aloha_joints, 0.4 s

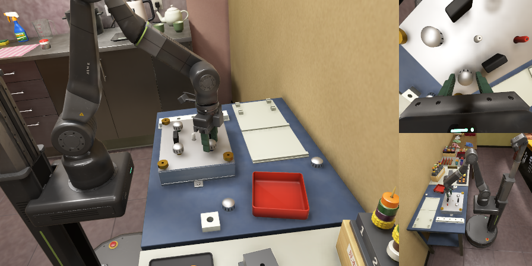R joints -7 29 101 0 50 38, 472 -12 86, 0 0 -100, 52 86 0, 49. Torso joints 501. Base. Camera 438 -750 608, 0 84 -54, 99 -7 -10
[-0.128, 0.511, 1.770, 0.002, 0.864, 0.667, 0.45, 0.501, 0.000, 0.000, 0.000]

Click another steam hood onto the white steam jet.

[-0.101, 0.443, 1.729, 0.002, 0.967, 0.632, 0.47, 0.501, 0.000, 0.000, 0.000]
